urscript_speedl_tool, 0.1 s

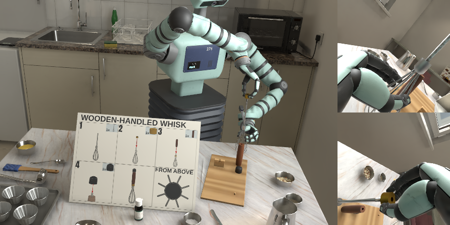R 340 510 1304, -20 94 -28, 72 -6 -69, 15, tips 13 27 104, 17 56 105, 3 53 105. L 349 701 1300, -69 5 -72, -72 5 69, 22, tips 13 -20 104, 18 -53 105, 4 -56 105. Base. Camera 1582, 2 42 91, 100 -5 0

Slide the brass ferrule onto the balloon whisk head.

speedl(in_tool([0.006, -0.001, 0.025, 0.00, 0.00, 0.00]), a=5) # right
rq_move(255) # right
set_thumb([0.000, 0.000, 0.000]) # right
set_index([0.000, 0.000, 0.000]) # right
set_middle([0.000, 0.000, 0.000]) # right
speedl(in_tool([0.000, 0.000, 0.000, 0.00, 0.00, 0.00]), a=5) # left
rq_move(232) # left
set_thumb([0.000, 0.000, 0.000]) # left
set_index([0.000, 0.000, 0.000]) # left
set_middle([0.000, 0.000, 0.000]) # left
set_base([0.000, 0.000, 0.00])
